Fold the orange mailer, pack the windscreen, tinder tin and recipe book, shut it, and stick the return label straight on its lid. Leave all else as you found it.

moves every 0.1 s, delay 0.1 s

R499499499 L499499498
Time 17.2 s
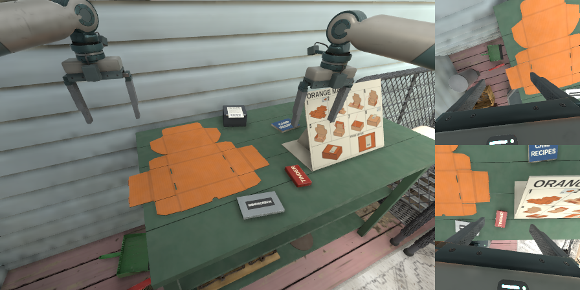C537 R580581385500600500597500522128e631526318 L420574379500600500597500523128e385519301

R499498499
R499496499e498497502 L499500499e501500503
R499492498e498494502 Le501499503
R500488498e498489502 Le499497503
R500484498e498486502 Le498495503
R500480499e498482502 Le497492503
R499477499e497478503 L499500498e497490503
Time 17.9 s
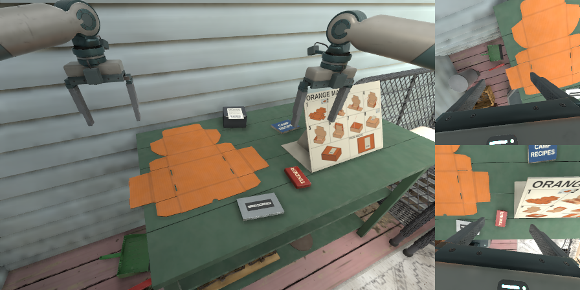C537 R580581385500600500597500522128e631525317 L420578379500600500597500523128e384521302

R499474499e497476503 Le496489503
R499472498e497473502 Le496488503
R499470498e497472502 Le496488503
R499469498e497471502 Le497488504
R499468499e497471503 Le497488504
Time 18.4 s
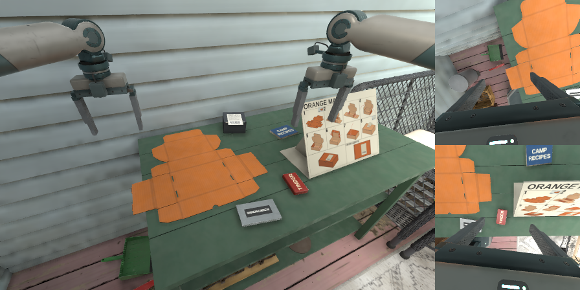C537 R580581385500600500597500522128e631525317 L420587379500600500597500523128e382525302

R499468499e497470503 Le497487504
R499469499e497470503 Le497486504
R499470499e498470503 Le498486504
R499472498e498472502 Le498486504
R500474498e498475502 Le499488503
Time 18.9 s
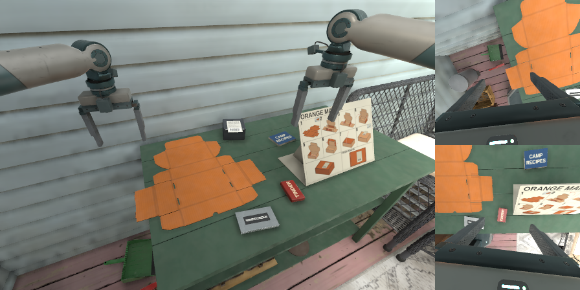C537 R580581385500600500597500522128e631525317 L420598379500600500597500523128e380530303

R500478498e498478502 L499499498e500491503
R500481499e497482503 Le500493503
R499485499e497486503
R499489499 L500498499
hold
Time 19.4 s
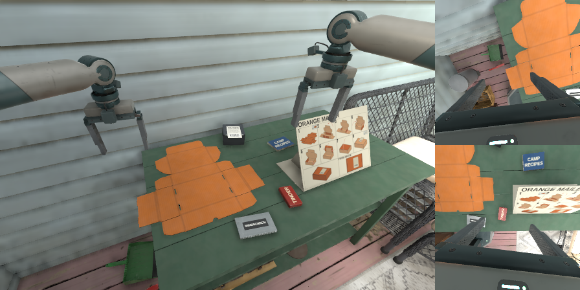C537 R580581385500600500597500522128e631525317 L420606378500600500597500523128e380535303

hold
hold
R499497498
hold
hold
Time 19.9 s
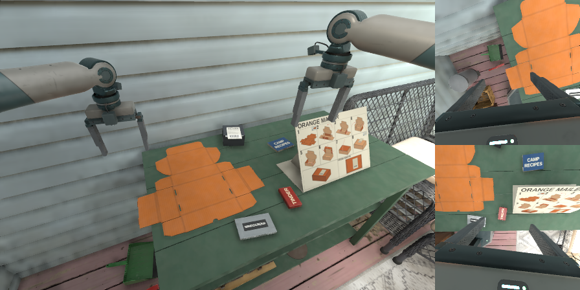C537 R580581385500600500597500522128e631526317 L420606379500600500597500523128e380535303

L499499498
B501499500
B506491501
B515479501
B525466502
B530459502
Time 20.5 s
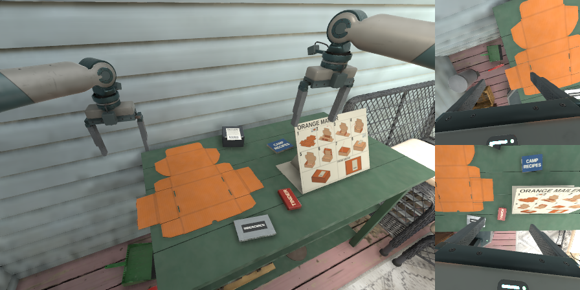C537 R580580386500600501597500523128e634526322 L420606379500600500597500523128e383535307

B531457503
B526463502
B518475502
hold
hold
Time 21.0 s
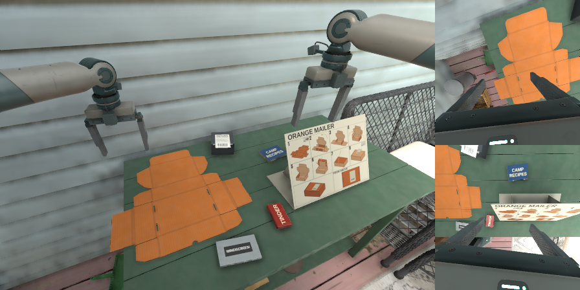C538 R579582384499600499597501522128e629525315 L419606377499600499597501523128e377535300

hold
hold
hold
hold
hold
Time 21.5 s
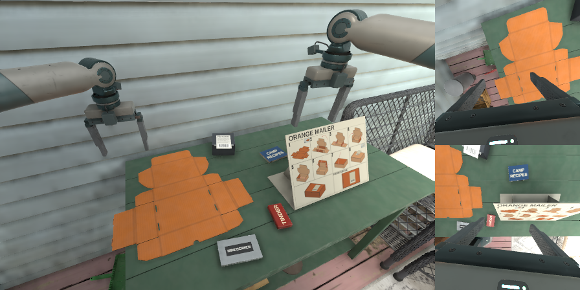C537 R580581385500600500597500522128e631526318 L420606379500600500597500523128e380535304

hold
hold
hold
hold
hold
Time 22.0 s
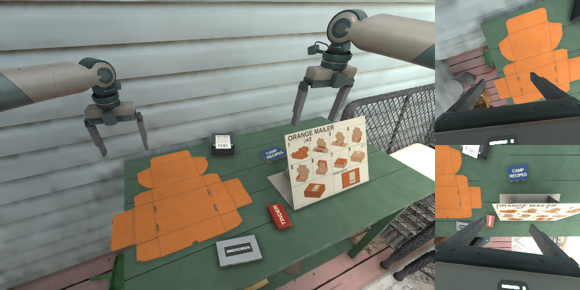C537 R580581385500600500597500522128e631526317 L420606379500600500597500523128e380535303

hold
hold
R483501499500499500482 L498505495500499500487
R465504502500498500460 L496511491500498500467
R441509504500496500468 L495520486500497500500
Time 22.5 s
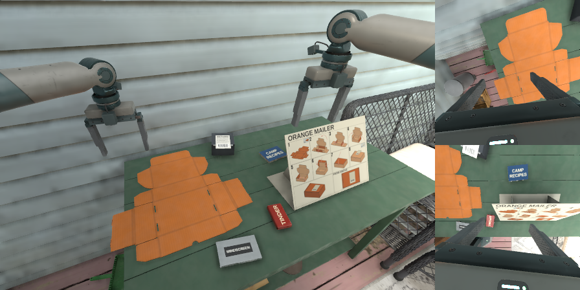C537 R578581385500600500597500523097e629525319 L420607378500600500597500523111e379536303

R424513506500494500465e454491535 L493526483500497500477
R414519507500494500500 L492529480500496500500
R413528508500494500484 L492531479500496499480
R419540509501495500500 L493531478500496499500
R426553511501496500488e445516537 L493531479500496499479
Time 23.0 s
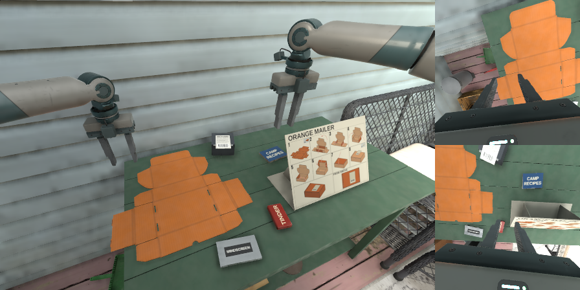C537 R551588388500600499596500529037e611524332 L418617372500600500596500527053e373541299

R434564511501496501500e447523535 L493532479500495500500e486514491
R439570512500497501488 L492534479500495500480e487515491
R443574512501497501500 L493537481500495500500e489515492
R445575513501497501493 L492540482500496500488
R447577513 L492545486500496500500
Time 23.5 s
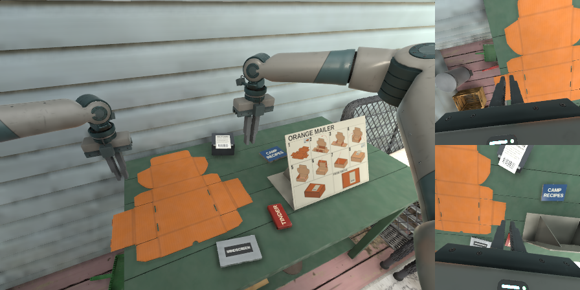C537 R526612393501600499594500534003e592533344 L415630365500600500594500533000e368546295

R451579514501498501495 L493547491
R459582516e447551520 L493549498
R468583517501499500500 L495548504
R480574516501499500500 L496541506
R489559513 L498532506
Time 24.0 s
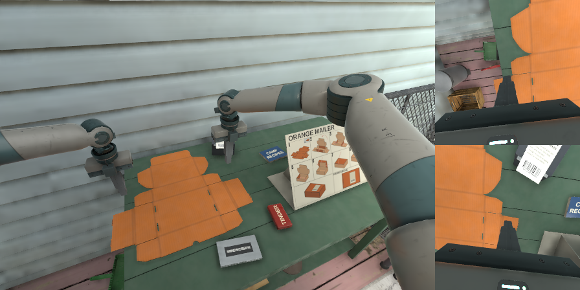C537 R509642399501600499593500536000e574551351 L413648363500600500593500536000e368556295

R496538509 L499519504
hold
hold
hold
L500500499
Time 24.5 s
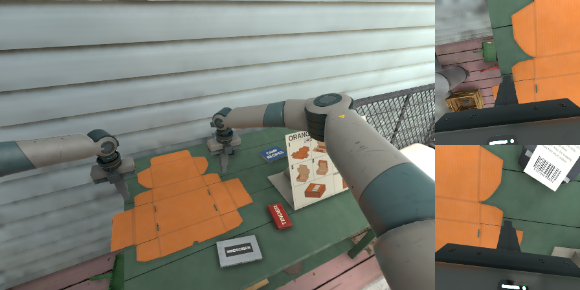C537 R507655402500600500593500536000e570558352 L412655365500600500593500536000e368559296

hold
hold
hold
R501498498 L501498498
hold
R501498498
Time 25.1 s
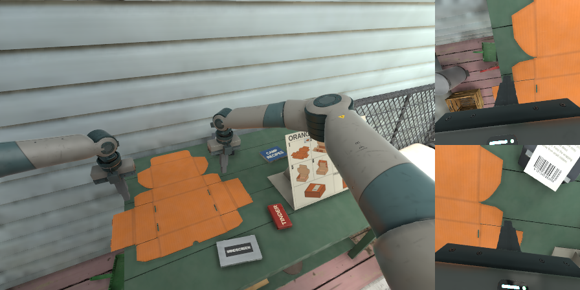C537 R507655402500600500593500536000e571558352 L412655365500600500593500536000e368559296

R501498498
hold
hold
R500509499 L501509499500499500500
R500519500 L501518499e506509505
R500525500500500501500 L501524499
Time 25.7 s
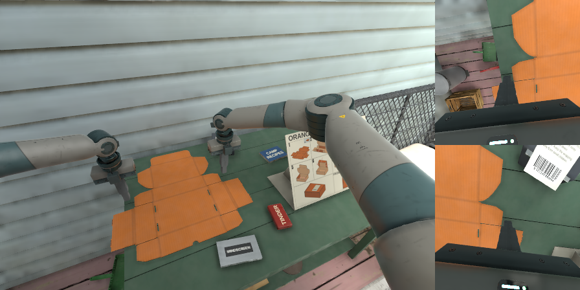C537 R507656402500600500593500536000e570559352 L412657365500600500593500536000e369560297

R500524500 L500523500
R501518500 L500518500
R501512499 L500512499501500500500
L501507499
R500503498
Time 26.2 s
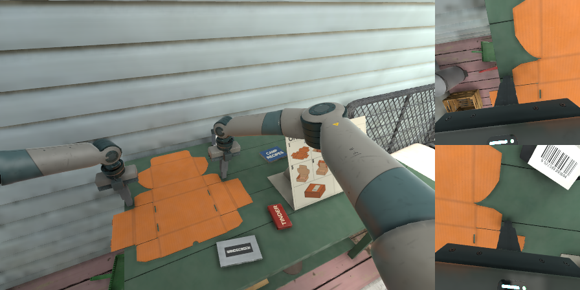C537 R507664402500600500593500536000e569564352 L412664365500600500593500537000e370563297

R500501499
hold
L500499499
hold
hold
R501501499 L500501499
R501502499 L500502499
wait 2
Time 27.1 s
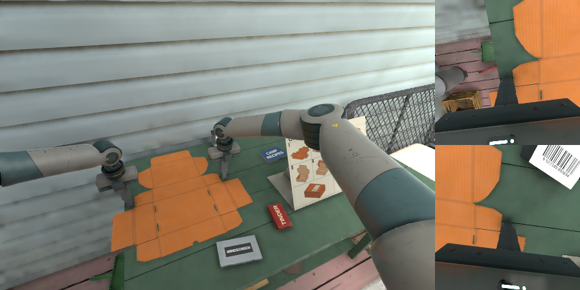C537 R507664402499600500593500536000e569565352 L412664365500600500593500537000e370564298

R497501498 L504501500
R494500496e491499501 L507500501
R492499496 L509499502
R491499495 L510499503
R494496496 L507496502
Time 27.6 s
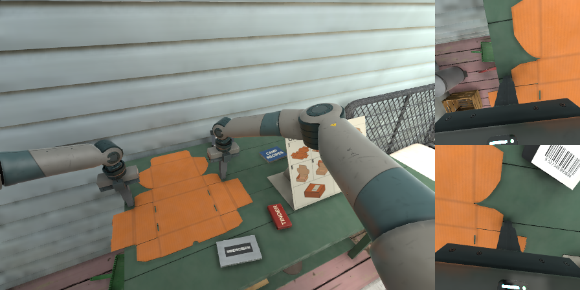C537 R506664402500600500593500536000e567563352 L413664365500600500593500537000e371564299

R496492497 L505492501
R494484496 L506485502
R492477496500500500500 L508477502
R489472494501500498500 L512471504500500502500
R485470493502500496500 L516469505499500504500
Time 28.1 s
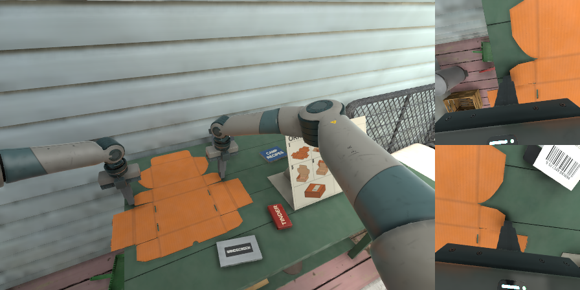C537 R505660401501600501593499536000e567560352 L414660366499600500593501537000e371562299

R482471491503500492500 L520471506497500508500
R481476492504499491500 L520475506497500509500
R494488496501499497500 L507488501499501503500e512490509
R509503502498499506500e515506499 L492503495503501494500
R519522506494500516500e537524497 L481522491506501484500
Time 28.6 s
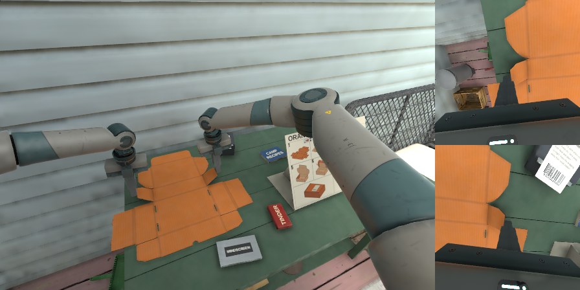C537 R501651400510599504593489536000e561554353 L419651368490599496592511537000e378556305

R520533506491500523500e544537496 L481533491509500478500
R510531503491500525500 L490532495510500476500
R500524499491500524500 L502524500510500476500
R491506496492500522500 L510506504509500478500
R485490494493500520500 L516490506508500480500
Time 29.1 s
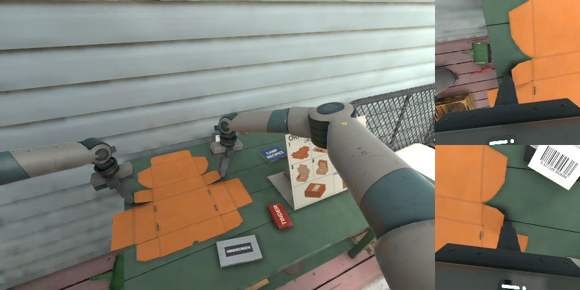C537 R505661401483598493591518536000e577567350 L415661365517598507592481536000e362566290

R479478491495500515500 L522477508506500486500
R470472487 L530472511
R462475483 L539474514502500496500
R458481482e477490505 L542480516
R459487483 L542487515
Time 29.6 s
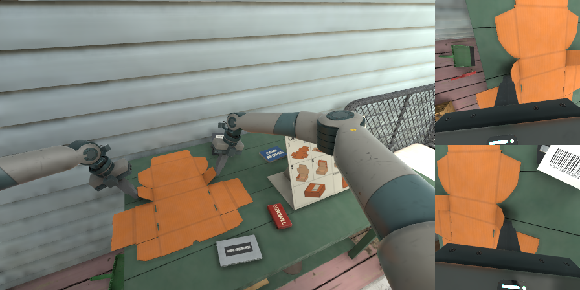C537 R497655398468594488588534534000e579568350 L422655369531594513588466534000e361567289

R461493483 L540493514
R464503484 L537503513
R468511486 L533511512e526509523
R473519488 L528519510e524511520
R478522490 L523523508
